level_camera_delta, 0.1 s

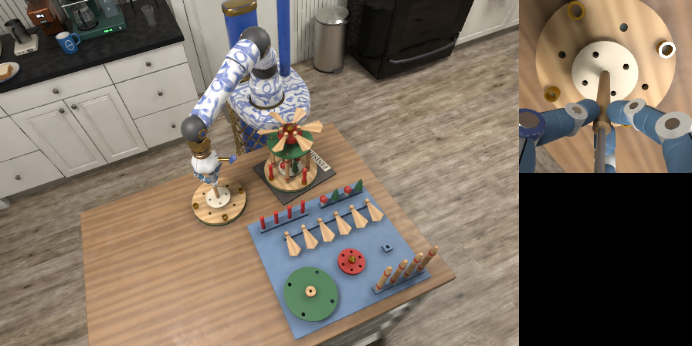R -239 890 668, 0 100 2, -55 2 -83, 10, tips 0 -14 146, 9 5 146, -12 6 146. Base. Camera 1033, -7 79 61, 100 8 0

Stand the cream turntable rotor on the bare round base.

R500504500500500500490t500505498i494497497m506495496 B500500500
